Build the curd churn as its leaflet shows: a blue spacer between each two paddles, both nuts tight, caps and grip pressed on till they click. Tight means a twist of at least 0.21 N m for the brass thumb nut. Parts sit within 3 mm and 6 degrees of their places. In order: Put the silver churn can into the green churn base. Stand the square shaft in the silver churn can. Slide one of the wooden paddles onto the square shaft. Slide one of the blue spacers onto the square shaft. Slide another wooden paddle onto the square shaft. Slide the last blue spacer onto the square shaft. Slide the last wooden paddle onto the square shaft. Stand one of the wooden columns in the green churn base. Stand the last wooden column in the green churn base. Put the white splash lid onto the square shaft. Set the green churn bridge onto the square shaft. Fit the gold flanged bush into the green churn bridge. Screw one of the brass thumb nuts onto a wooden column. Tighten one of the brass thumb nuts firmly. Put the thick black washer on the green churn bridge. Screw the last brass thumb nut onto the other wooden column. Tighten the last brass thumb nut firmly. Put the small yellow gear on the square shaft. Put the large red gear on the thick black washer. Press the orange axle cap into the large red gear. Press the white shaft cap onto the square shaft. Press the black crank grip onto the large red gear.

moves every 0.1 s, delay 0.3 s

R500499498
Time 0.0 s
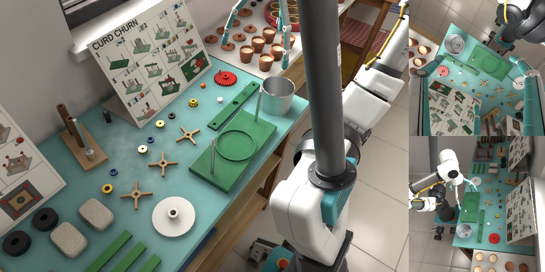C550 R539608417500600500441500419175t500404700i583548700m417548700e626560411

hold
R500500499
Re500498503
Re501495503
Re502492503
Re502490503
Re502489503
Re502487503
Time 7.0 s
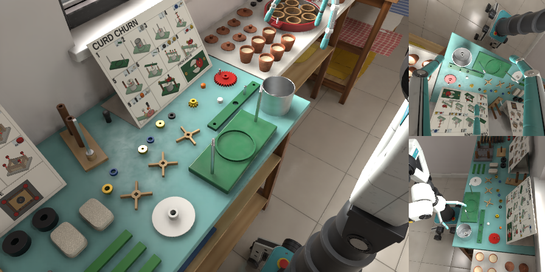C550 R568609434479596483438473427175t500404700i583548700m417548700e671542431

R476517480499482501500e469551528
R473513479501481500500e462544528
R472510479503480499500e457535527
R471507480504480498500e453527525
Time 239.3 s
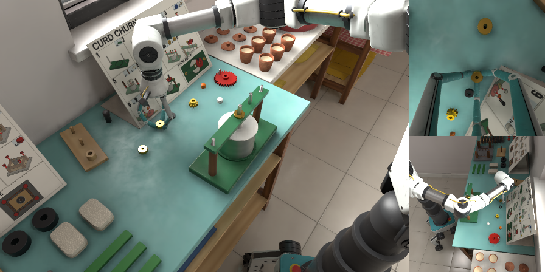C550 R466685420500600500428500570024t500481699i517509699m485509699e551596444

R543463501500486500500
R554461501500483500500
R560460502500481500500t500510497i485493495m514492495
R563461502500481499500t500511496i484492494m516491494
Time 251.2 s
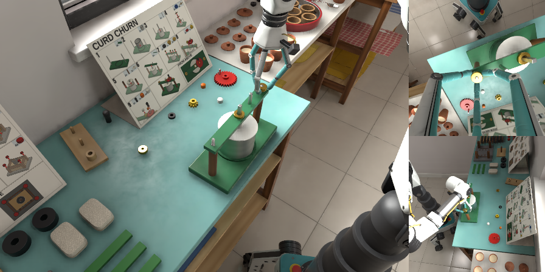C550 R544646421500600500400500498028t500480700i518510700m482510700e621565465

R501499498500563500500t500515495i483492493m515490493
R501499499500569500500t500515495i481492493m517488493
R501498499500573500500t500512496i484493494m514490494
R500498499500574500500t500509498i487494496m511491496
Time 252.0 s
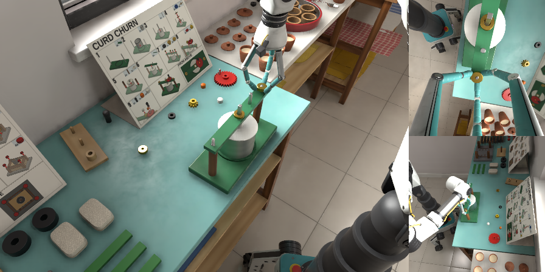C550 R544646421500600500452500588024t500482699i516509699m485510699e621565465

R501499498501575500500
R501498499500575500500
R501498499500575500500
R501499499500575500500
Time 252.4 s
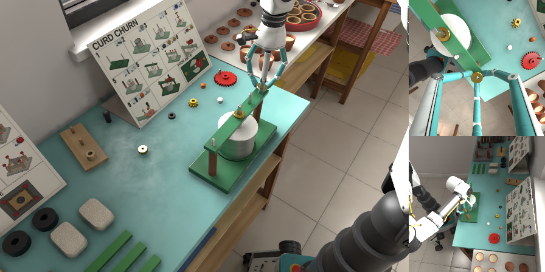C550 R544646421500600500531500595024t500481699i516509699m484510700e621565465

R501499499501575500500
R500498499501575500500
R501498498501575500500
R501499498501575500500
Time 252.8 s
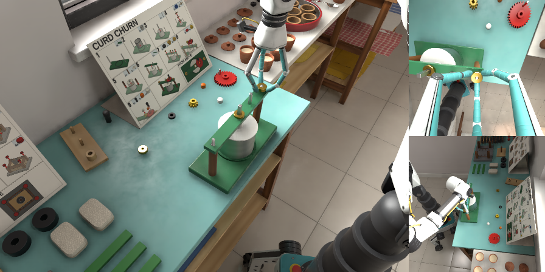C550 R544646421500600500591500542024t500481699i516509699m484510700e621565465

R501499499500575500500e505501500
R500498499500575500500t500510497i487494496m513490495
R500498499500575500500i488494496m512491495
R501499499500575500500m512490495
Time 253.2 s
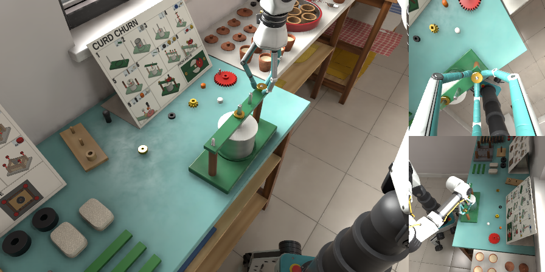C550 R544646421500600500588500453024t500482699i516509699m484510700e621565465

R501499498501575500500
R501498498501575500500
R501498498500573500500
R500498499500566500500
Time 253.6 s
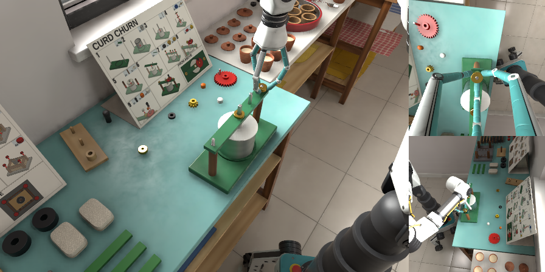C550 R544646421500600500527500404024t500482699i516509699m484510700e621565465

R500498499500555500500t500507498i490496497m509493496
R500499499500536500500t500502499i497499499m503498499
R501499499500517500500t500499500i501500500m499500500
R501499499500497500500t500499500i501501500m498500500
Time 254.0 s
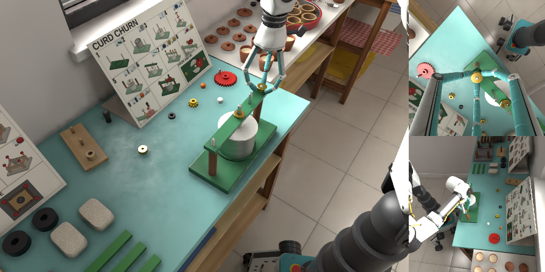C550 R544646421500600500459500409024t500482699i516509699m484510700e621565465

R501498498500482500500t500499500i501501500m498501500
R501499498500463500500t500498500i501502500m498501500
R501499498500447500500t500495500i503502500m496503500
R501499499500436500500t500496500i503502500m496502500e504501500
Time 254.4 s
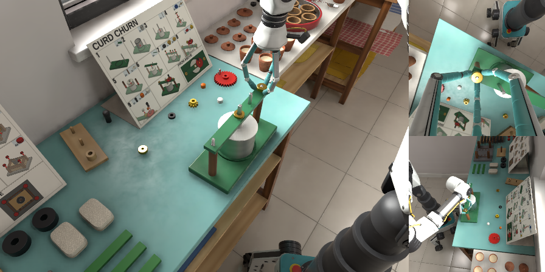C550 R544646421500600500437500422028t500480699i518510700m483510700e621565465

R500498499500431500500
R500498499500429500500
R500499498500428500500
R501499498500427500500
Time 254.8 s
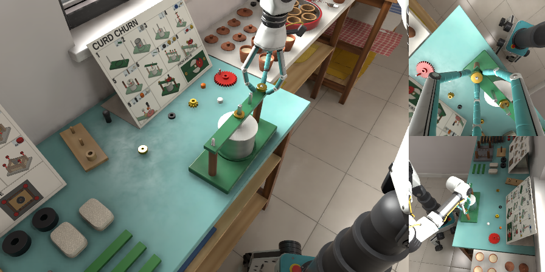C550 R544646421500600500487500401037t500475699i521512700m478513700e621565465

R501499498500427501500
R501498499500427501500
R501498499500428500500
R501499499500428500500
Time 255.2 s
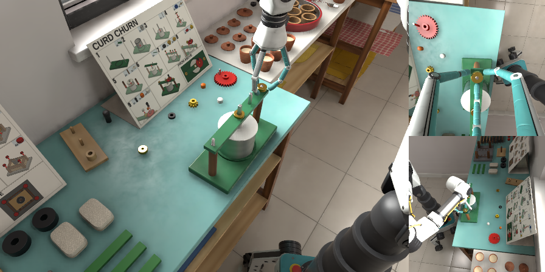C550 R544646421501600500561500421038t500475699i522512700m478513700e620565465

R501499498500428500500
R500499498500428500500e503501500
R501499498500428500500
R501499499500428500500
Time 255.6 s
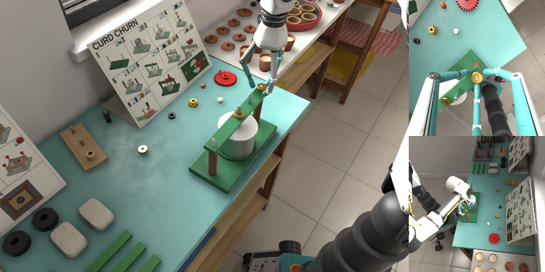C550 R544646421500600500598500478038t500475699i522512700m478513700e621565465

R501499499500427500500
R501499499500427500500
R501499499500427500500
R500498499500428500500
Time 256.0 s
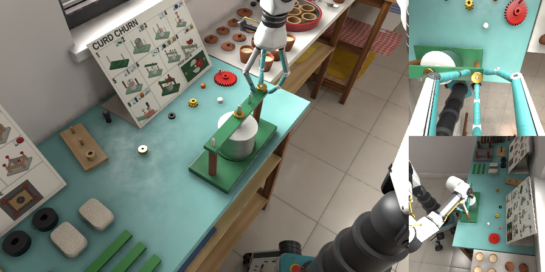C550 R544646421500600500579500562038t500475699i522512700m478513700e621565465

R500498499500428500500
R501498498500428500500
R501499498500428500500
R501499498500428500500e504500500
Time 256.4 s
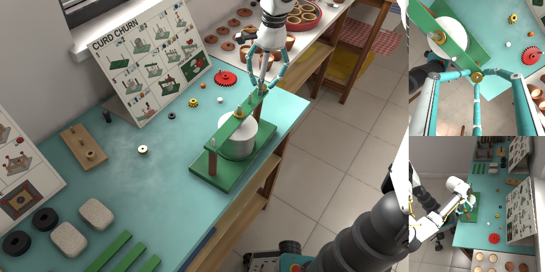C550 R544646421500600500511500599038t500475699i522512700m478513700e621565465

R500499499500428500500
R500499499500427500500
R501499499500429499500
R501499498500438500500
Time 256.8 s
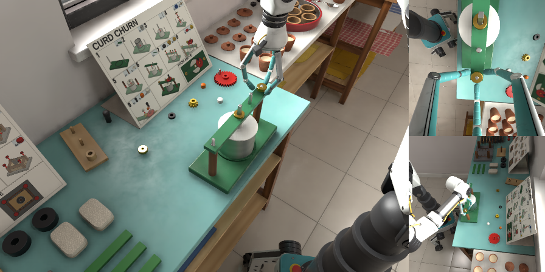C550 R544646421500600500438500578038t500475699i522512700m478513700e621565465

R501498498500450500500
R501499498500467500500
hold
R501499499
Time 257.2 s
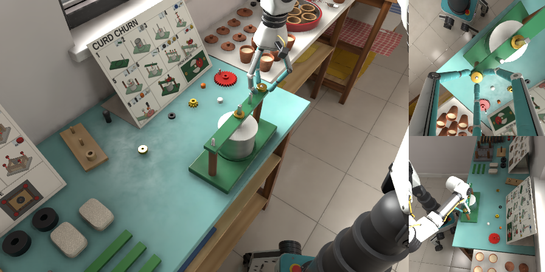C550 R544646421500600500401500516038t500475699i522512700m478513700e621565465

hold
hold
hold
R500499499500501500500t500502500i497498500m503498500
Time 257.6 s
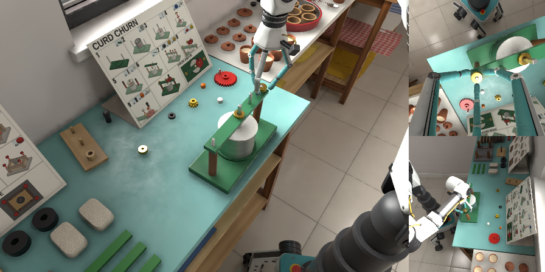C550 R544646421500600500400500494038t500475699i522512700m478513700e621565465

R500499498500503500500t500505500i495497500m505497500
R501499498500506500500
R501499498500511500500t500504500i495497500m505497500
R501498499500523500500t500499500i499500500m505497500
R501499499500536500500t500502500i496498499m503498499
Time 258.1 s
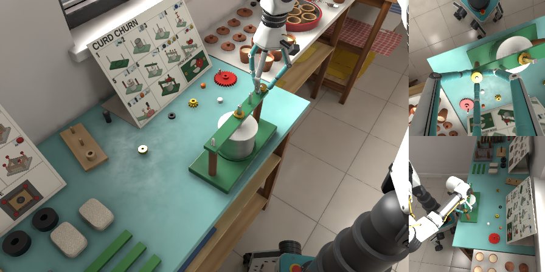C550 R544646421500600500400500496030t500479699i518510700m482511700e621565465

R501499499500551500500t500508498i490495496m509494496
R501499498500563500500t500511497i486492495m512492495
R501498498500570500500t500509497i486493495e504501500
R501498498500573500500
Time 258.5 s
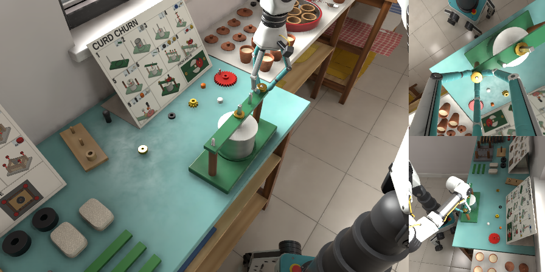C550 R544646421500600500404500529026t500481699i517509700m484510700e621564465

R500498499501574500500m512491495
R500498499501575500500t500509497i486494495
R500498498501575500500i485494495
R501498498500575500500t500510497m513491495
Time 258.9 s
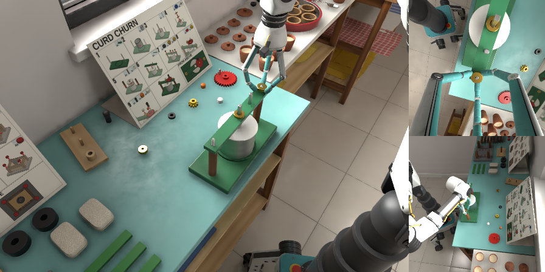C550 R544646421500600500452500588024t500481699i517509699m485510699e621565465

R501498498500575501500
R501498499500575501500i485493495m514491495
R501498499501575500500t500510497
R500498499500575500500i484493494m515490494
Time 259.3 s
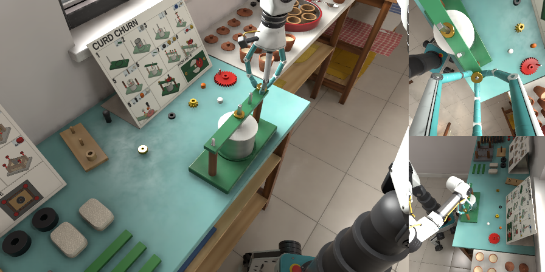C550 R544646421500600500531500595024t500481699i516509699m485510699e621565465

R500498499500575500500t500511496e503502500
R500498499500575500500i483492494
R501498499501575500500m516489494
R501498498501576500500t500511497m517489493
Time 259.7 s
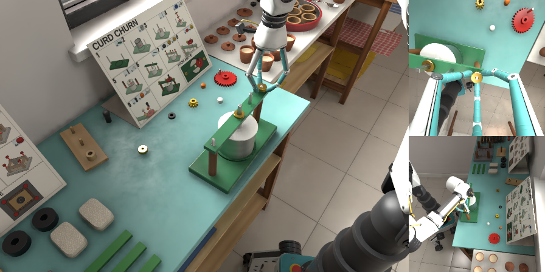C550 R544646421500600500591500542024t500482699i516509699m485510699e621565465

R500498498501576500500
R500498499500575500500t500512497i482491494
R500498499500575500500
R501498499500575500500
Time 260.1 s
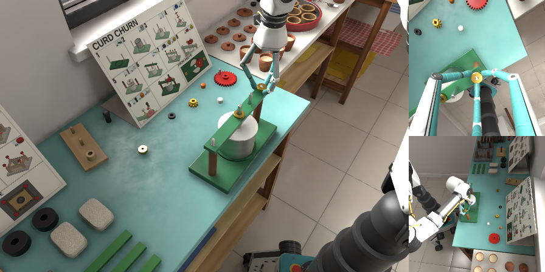C550 R544646421500600500596500472024t500482698i516509699m485510699e621565465

R501498499500575500500
R501498498500575500500
R501498498501575500500
R501498498501574500500
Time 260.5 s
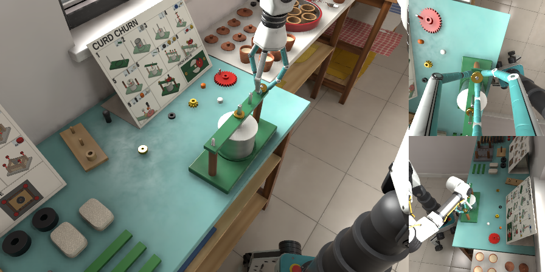C550 R544646421500600500536500407024t500482699i516509699m485511699e621565465

R501498499500566500500
R501498499500555500500t500509497i486494495m513491495e505501500
R501498499500536500500t500503499i495498499m504497499
R500498499500517500500t500499500i501500500m499500500
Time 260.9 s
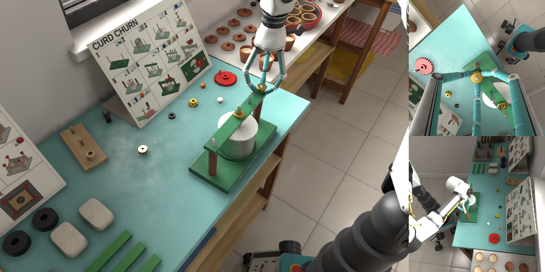C550 R544646421500600500459500409024t500482699i516509699m485510699e621565465

R500498498500498500500t500499500i501501500m499501500
R501499498500482500500t500498500i501501500m498501500
R501499498500463500500t500498500i501501500m498501500
R501499499500446500500t500496500i504502500m496502500
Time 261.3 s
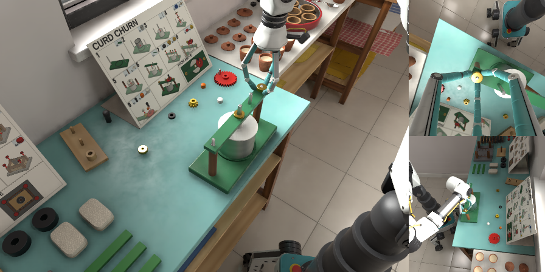C550 R544646421500600500435500424028t500480699i518510700m484512700e621565465

R501499499500435500500m496501500
R501499499500431500500
R501499498500429500500
R500498498500428500500t500499501
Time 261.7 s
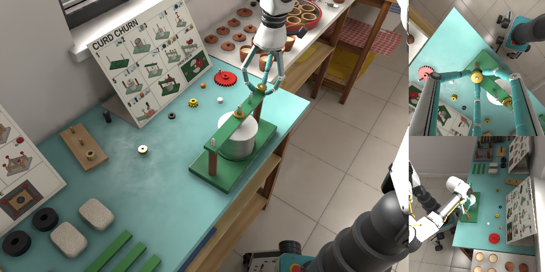C550 R544646421500600500478500402036t500476699i521512700m480513700e621565465

R500498498500428501500
R501499499500428500500
R501499499500428500500
R501499499500427500500e503501500
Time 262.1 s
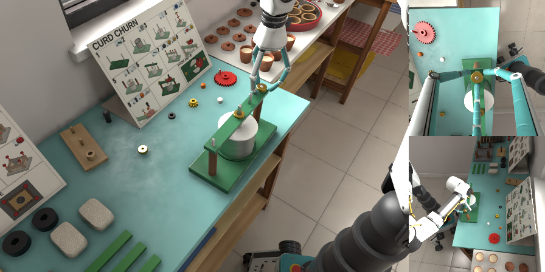C550 R544646421500600500544500410038t500475700i522512700m479513700e621565465

R500499499500427500500
R500499498500427501500
R501499498500428500500
R501499498500428500500
